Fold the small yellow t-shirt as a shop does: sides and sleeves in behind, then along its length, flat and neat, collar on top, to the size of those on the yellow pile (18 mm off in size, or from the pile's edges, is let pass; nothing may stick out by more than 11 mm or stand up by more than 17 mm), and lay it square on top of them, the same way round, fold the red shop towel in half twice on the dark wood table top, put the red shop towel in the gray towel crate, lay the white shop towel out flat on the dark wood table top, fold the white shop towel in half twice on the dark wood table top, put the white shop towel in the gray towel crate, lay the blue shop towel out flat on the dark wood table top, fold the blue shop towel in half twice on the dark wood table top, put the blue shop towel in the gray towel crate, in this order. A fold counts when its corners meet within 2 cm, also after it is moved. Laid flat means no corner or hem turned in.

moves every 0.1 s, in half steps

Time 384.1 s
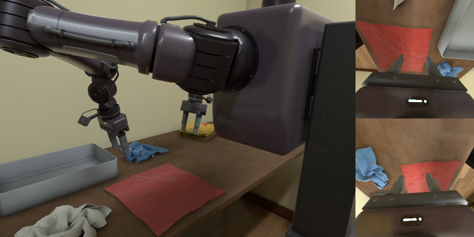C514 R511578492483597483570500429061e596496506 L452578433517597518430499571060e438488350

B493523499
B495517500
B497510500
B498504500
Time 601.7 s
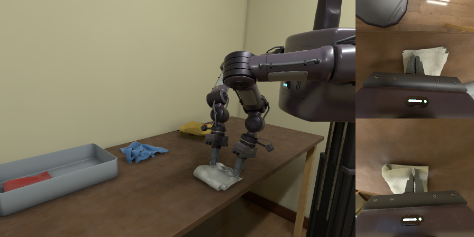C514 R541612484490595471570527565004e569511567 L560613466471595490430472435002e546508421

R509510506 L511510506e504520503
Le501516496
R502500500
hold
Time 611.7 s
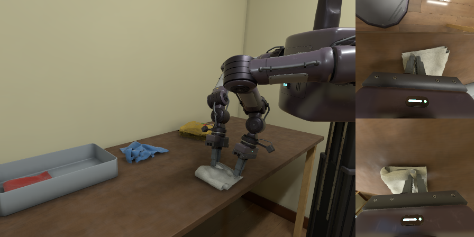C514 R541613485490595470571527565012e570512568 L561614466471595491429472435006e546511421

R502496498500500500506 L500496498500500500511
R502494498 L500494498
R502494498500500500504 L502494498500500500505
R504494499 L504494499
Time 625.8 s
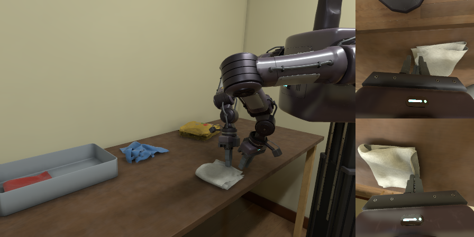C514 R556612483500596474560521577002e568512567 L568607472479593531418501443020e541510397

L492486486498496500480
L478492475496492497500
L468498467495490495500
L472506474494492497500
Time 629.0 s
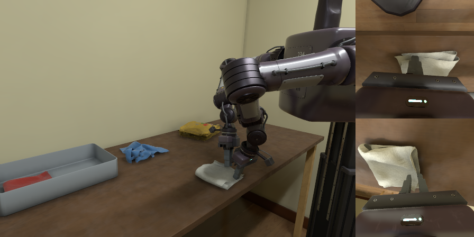C514 R556612483501596474560521577018e569511567 L560617467479594526422500437000e541513392

R504480513502502498500
R497476514505504495500
R482472517507508493500
R472468521508510491503
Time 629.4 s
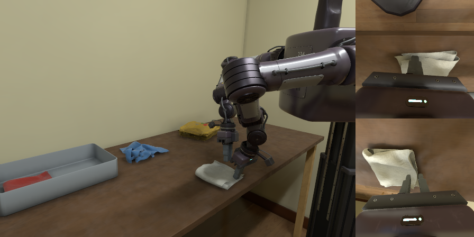C514 R554607487502597477564516575021e570508568 L560617467479594526422500437000e541513392

R470472519508508491500
R475480513505506493500
R487488506
hold
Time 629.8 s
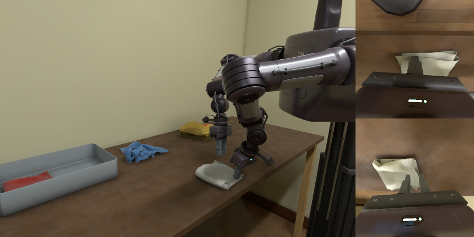C514 R549603490506598480568510573024e568506567 L560617467479594526422500437000e541513392

hold
hold
L504502501500500500510
L506502503
L506502503
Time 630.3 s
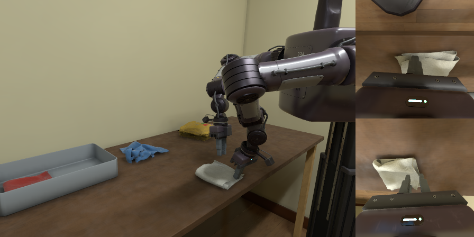C514 R549603490506598480568510573024e568506567 L561617467479594526422500437000e541513393

L507502503500500500515
L506502501
L504502501500500500505
L506502501
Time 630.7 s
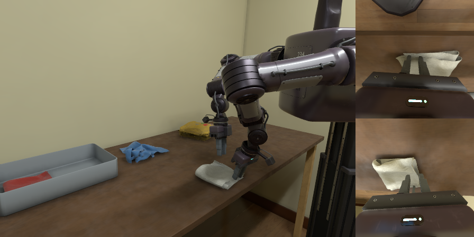C514 R549603490506598480568510573024e568506567 L562617468479594526422500437020e541514394

L506502501500498500505
L507502503
L507502503500500498506
L507502503
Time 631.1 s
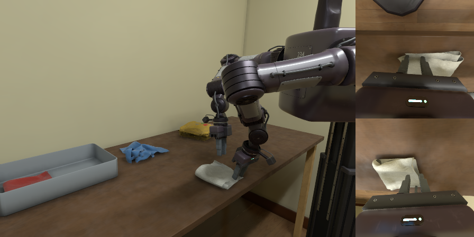C514 R549603490506598480568510573024e568506567 L563617469479595525422500437030e542514395

L508502502
hold
hold
hold
L504496499
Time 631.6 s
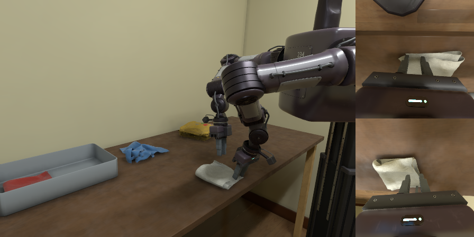C514 R549603490506598480568510573024e568506567 L563617469479595525422500437031e542515395

L506488499
L506478499
L508472500498500498503
L510468500495500495500e500482512
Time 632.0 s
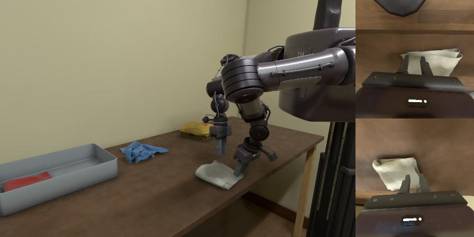C514 R549603490506598480568510573024e568506567 L564613469481595525422501437031e541513395

L510470500491500494500e497480518
L508476500491500494500e497482516
L506482499e500490508
L504490499498500498500
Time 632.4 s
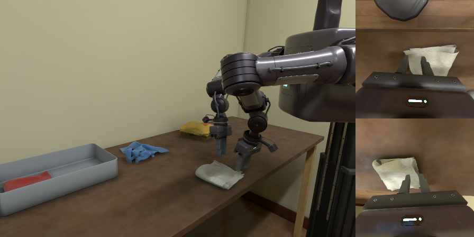C514 R549602490506598480568511573024e568506567 L565608469484597520422500437034e541509398

hold
hold
hold
R502498500
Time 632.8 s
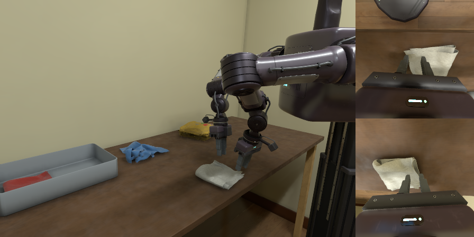C514 R549603490506598480568510573024e568506567 L566608469485597520422501437034e541509398

hold
hold
hold
L505500507494496499500
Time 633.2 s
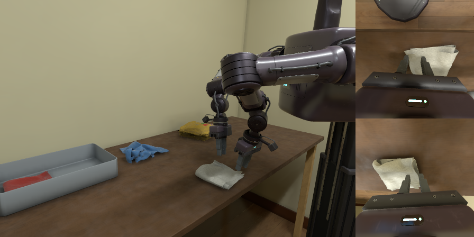C514 R549602490506598480568510573024e569506568 L566608469485597519422500437034e541509398

L509502518491490496496
L511504527485484493500
L511508527481480492493
L510512520483482493500
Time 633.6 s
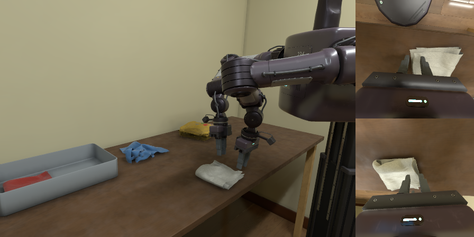C514 R549602490506598480568510573024e569506568 L568609475489599506431496428027e543512410

L506516509487486493500
L504518503493492497500
L502518498
L502512498
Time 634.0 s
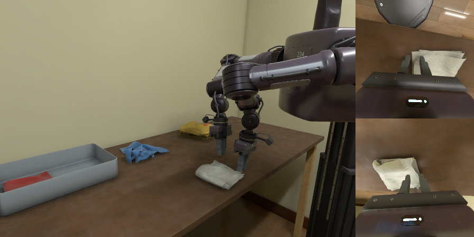C514 R549602490506598480568510573024e568506567 L568613476491600500434494425027e545515415

L502504498
hold
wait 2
L500506498
L500516498
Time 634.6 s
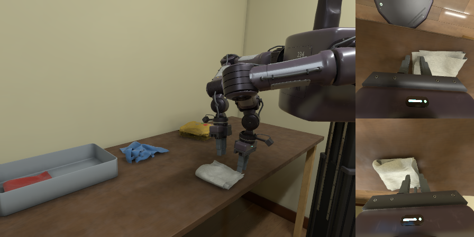C514 R549602490506598480568510573024e568506567 L568614476491600500434494425027e545516415

L500520498
L501518496
hold
hold
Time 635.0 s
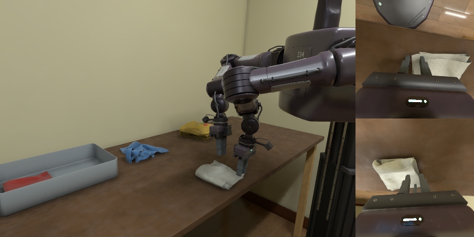C514 R549602490506598480568510573024e568506567 L568618476491600500434494425027e546518416

hold
hold
L502502498
hold
hold
L500502498
hold
L502502498
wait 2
L502502498500500500492
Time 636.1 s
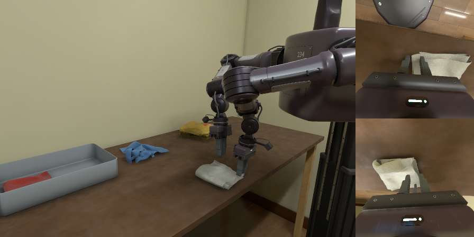C514 R549602490506598480568510573024e568506567 L568618476491600500434494425027e546518416

hold
hold
hold
hold
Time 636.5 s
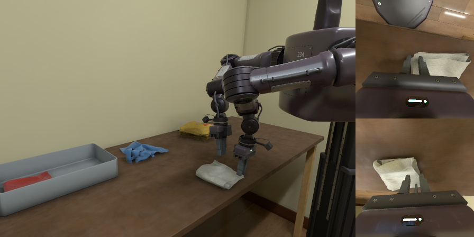C514 R549602490506598480568510573024e568506567 L568618476490600500434494425019e546518416

L502502498502500500497
hold
hold
L502502500500500498492
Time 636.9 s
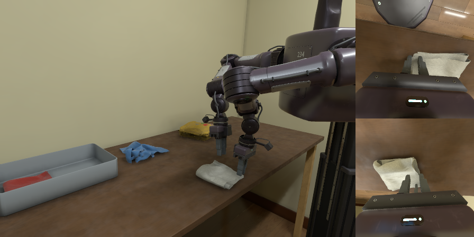C514 R549602490506598480568510573024e568506567 L568618476490600500434494425010e546518416

hold
hold
hold
L502504498502500500495
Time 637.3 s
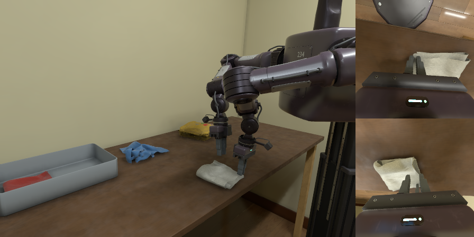C514 R549602490506598480568510573024e568506567 L568618476491600500434494425003e546518416

hold
hold
hold
hold
L502502498
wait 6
L502500498
L502500498500498500500
L503498496
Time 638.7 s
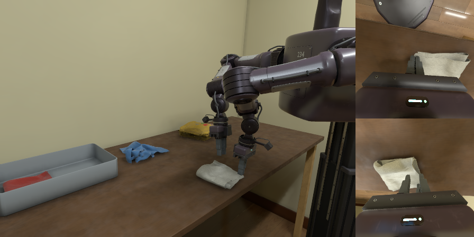C514 R549602490506598480568510573024e568506567 L568618476491600500435494425002e546518415

L503496496498500500500
L500494498
L500492498
L501488496
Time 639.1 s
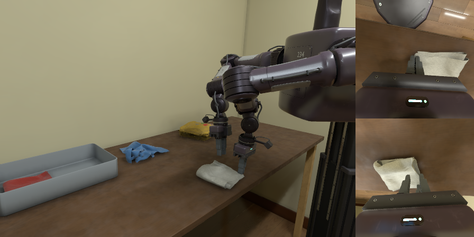C514 R549602490506598480568510573024e568506567 L568616476491600500435494425001e546517416

L499488494
L499492496
hold
hold
hold
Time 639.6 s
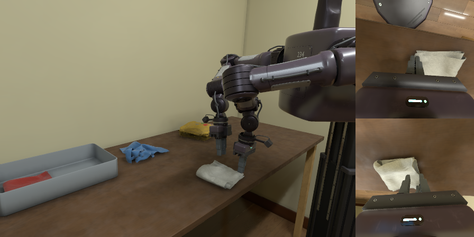C514 R549602490506598480568510573024e568506567 L567615475491600499435494425001e545517415

L501490496
L499482494
L498476491
L498474487
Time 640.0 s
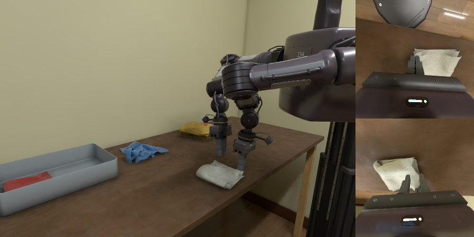C514 R549602490506598480568510573024e568506567 L567611474491600500435494425001e544515413

L499480485500502502500
L499490485501504504500
L499498484500510508500
L501502484498514510500
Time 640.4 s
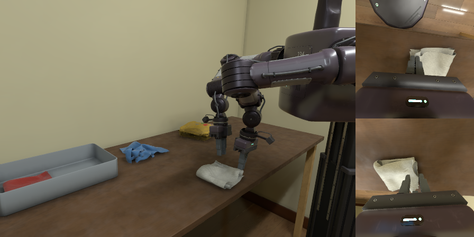C514 R549602490506598480568510573024e568506567 L566609471487599500431491428001e543513411

L502506490499510506500
L503512496499504504500
L504518503
L505522505
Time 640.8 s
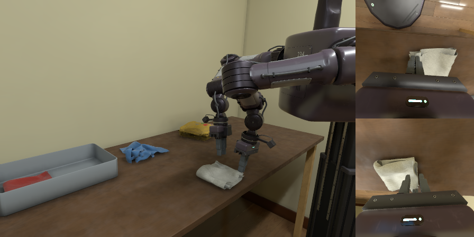C514 R549602490506598480568510573024e568506567 L566613471484599500429489430001e544514413

L505520505
L504516503
L504508503
hold
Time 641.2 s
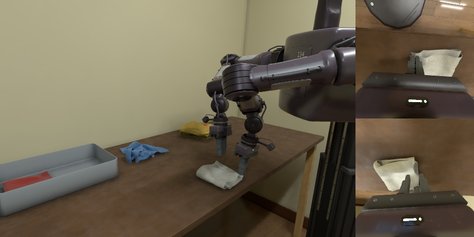C514 R549602490506598480568510573024e568506567 L567615472484599500429489430001e545516414

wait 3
L504504499
L504504501e498498500
L504506501e498494502
L504506501
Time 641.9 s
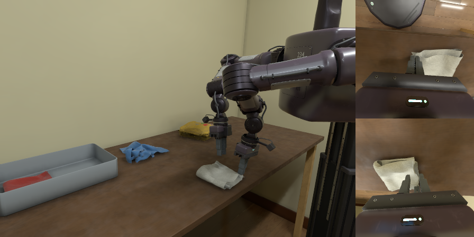C514 R549602490506598480568510573024e568506567 L567615473484599500429489430001e545515415

L504506499500500498500
hold
hold
hold
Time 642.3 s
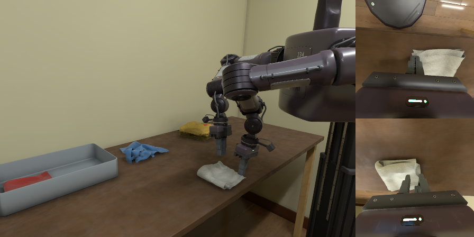C514 R549602490506598480568510573024e568506567 L567616473485599500429489430001e545516415

hold
hold
L504500501500500500510
L504500501500500500513
L504500501
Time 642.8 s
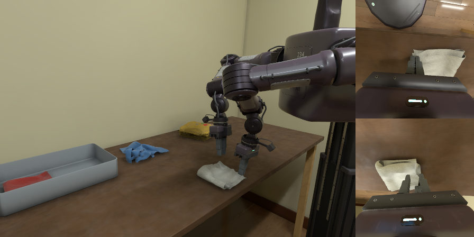C514 R549602490506598480568510573024e568506567 L567616473485599500429489430001e545516415

L504498501
L504498501
hold
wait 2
L502498498
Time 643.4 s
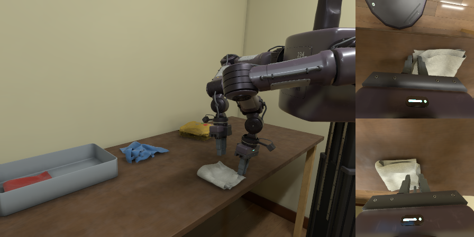C514 R549602490506598480568510573024e568506567 L568616473485599500429489430014e545516416

L504496501502500500503
L504490501
L502486500500502500509
L502482500504502501500
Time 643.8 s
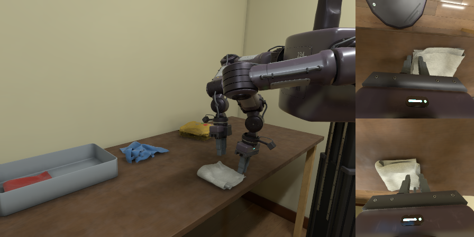C514 R549602490506598480568510573024e568506567 L568614474485599501428490431023e545515416

L502480500510504502516
L498476498516508501500
L495472495518512501506
L495474495518510501500
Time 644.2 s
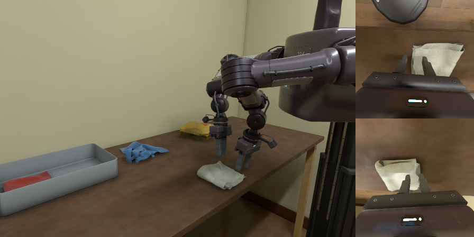C514 R549602490506598480568510573024e568506567 L567609473484598514424497435040e543512408

L497478495514508501500
hold
L502496498
hold
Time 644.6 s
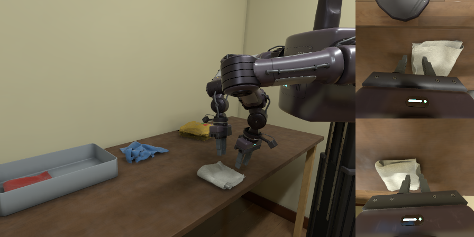C514 R549602490506598480568510573024e569506568 L567607473485597518423500437040e541510402

L502498498
hold
hold
hold
hold
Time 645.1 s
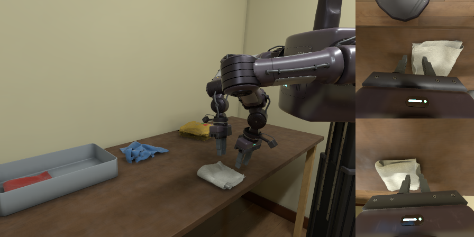C514 R549602490506598480568510573024e568506568 L567607473485597518423500437040e541510402

L500500498500506498496
L500500498499514496489
L497502495497522493500
L497504495498526491484
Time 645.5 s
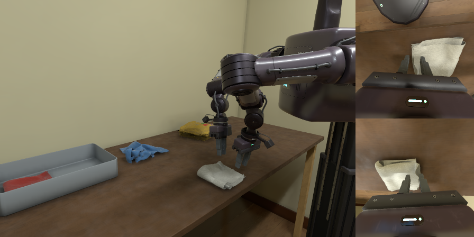C514 R549602490506598480568510573024e568506568 L566607473491598518415502447023e541510400

L497506493498530489500
L499508494498530489492e498486489
L499508496496530491500e498488500
L501508496496530491494e500496502
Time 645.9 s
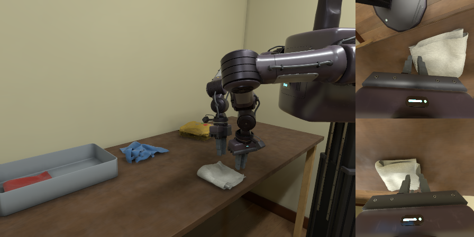C514 R549603490506598480568510573024e569506568 L565609472502599516406508467007e541508398

L501510496498530489500e500498500
L501510494498530489494
L503510494498528491500
L505512495497524493500
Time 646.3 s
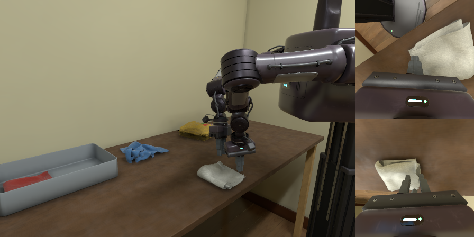C514 R549602490506598480568510573024e569506568 L565612471513598513402514489000e541507399

L505514497497514495500
L502516498
L502518498
L502518498
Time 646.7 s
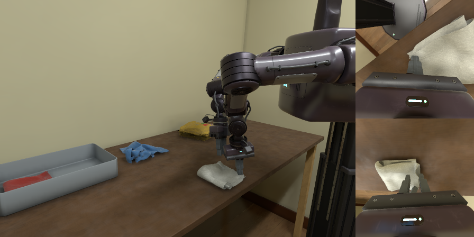C514 R549602490506598480568510573024e569506568 L566615471515598511402516492000e541509401

L500514498
L500510498
hold
L502502498
hold
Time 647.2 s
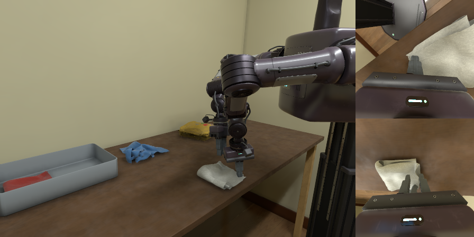C514 R549602490506598480568510573024e569506568 L565617471515598511402516492000e541511401

hold
L504500499500502500510
L506500499500502500512
L510500500
L511500498502500500517
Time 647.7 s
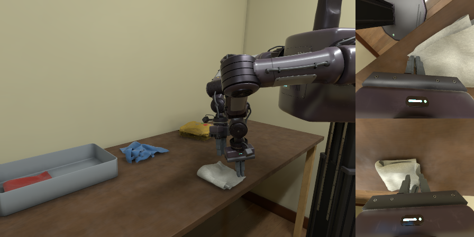C514 R549603490506598480568510573024e569506568 L566617471515598511401516493004e541511402

L509500498
L507502497500498500506
L509502498
L509502498
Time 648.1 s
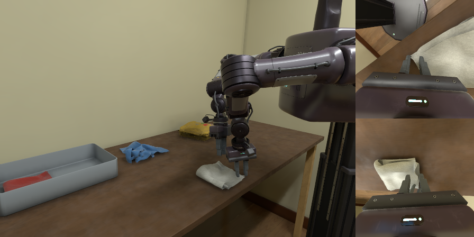C514 R549602490506598480568510573024e569506568 L568617471514598511401515492023e541511401

hold
hold
hold
L504498499
L504494499500500500503
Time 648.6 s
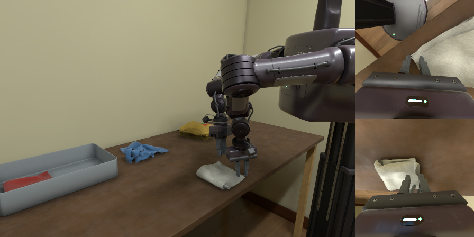C514 R549602490506598480568510573024e569506568 L568616471514598511401515492023e541511402

L505488497
L502484498500500500507
L500480498502496502500
L500480500503492505508e498486491
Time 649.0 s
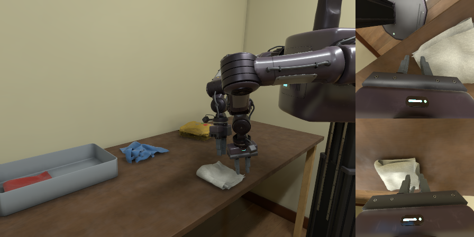C514 R549602490506598480568510573024e569506568 L568613471513598512401514490036e541509401

L498480502504484509500e498486491
L495478503505478515508
L495476503507476518500
L495478505507476516504
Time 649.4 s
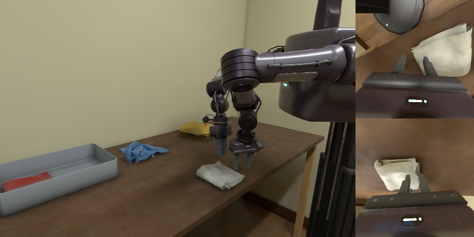C514 R549602490506598480568510573024e569506568 L567608472500598518403504475050e541507399

L495482503506482511500
L496486501502488509500
L498492500501492504500
hold
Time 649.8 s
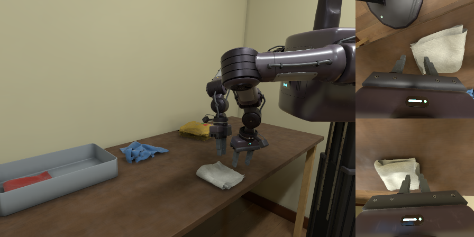C514 R549602490506598480568510573024e569506568 L566606473493598519406500467050e541506399

L502500498
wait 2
B500500499
B499503494
B498508485
